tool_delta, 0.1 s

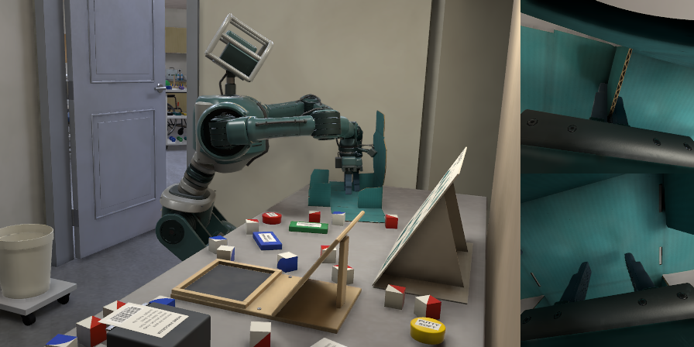R 320 414 1841, 5 100 0, -9 0 -100, 53. L 381 442 1991, 14 99 -1, -9 0 -100, 3. Base. Camera 1218, 1 19 98, 100 -3 0

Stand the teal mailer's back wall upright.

R488509452499504500496 L500499507500499500501 B500500500
